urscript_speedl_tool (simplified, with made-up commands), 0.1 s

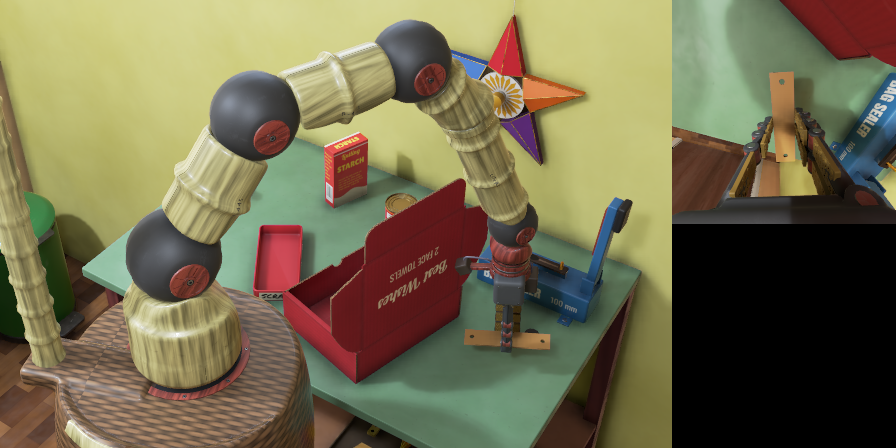R 303 1341 1284, 8 100 5, 17 -6 98, 34. Base. Camera 1425, 0 64 77, 100 1 0

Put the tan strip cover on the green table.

speedl(in_tool([0.028, -0.013, 0.160, 0.13, 0.22, -0.30]), a=5)
rq_move(205)
set_base([0.000, 0.000, 0.00])
